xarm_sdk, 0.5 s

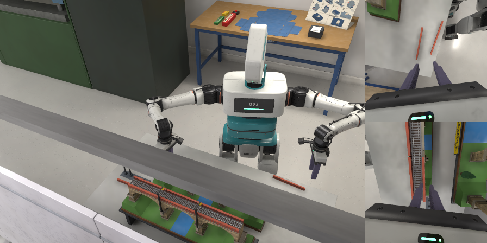R 437 -411 220, 0 1 -100, 87 -49 -1, 21. L 399 293 183, 0 0 -100, -100 -2 0, 48. Base. Camera 1521 -84 1444, -75 -16 -64, -15 99 -8
right.set_servo_cartesian([437.1, -411.1, 219.9, -179.7, -0.7, 60.9])
right.set_gripper_position(142)
left.set_servo_cartesian([399.3, 293.3, 183.1, 179.9, 0.0, -89.0])
left.set_gripper_position(317)
base.move(0.0, 0.0, 0.0)

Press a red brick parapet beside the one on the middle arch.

right.set_servo_cartesian([457.3, -468.2, 210.6, -179.6, -0.1, 22.6])
left.set_servo_cartesian([356.5, 237.0, 100.1, 179.8, -0.2, -106.5])
